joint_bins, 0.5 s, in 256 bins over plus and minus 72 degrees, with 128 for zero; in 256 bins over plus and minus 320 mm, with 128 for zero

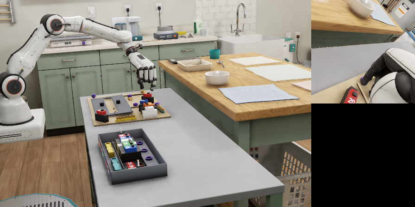R joints -21 36 75 -62 77 71, 746 136 103, -1 -1 -100, 57 -82 0, 31, tips 21 30 176, 21 103 178, 9 61 105, -14 57 94, -31 56 84. Torso joints 405. Base. Camera 334 -1938 605, 21 94 -27, 97 -23 -5

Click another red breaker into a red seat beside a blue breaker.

128 129 127 128 128 128 58 128 128 128 128 128 128 128 128 128 128 128 128 128 128 128 128 128 128 128
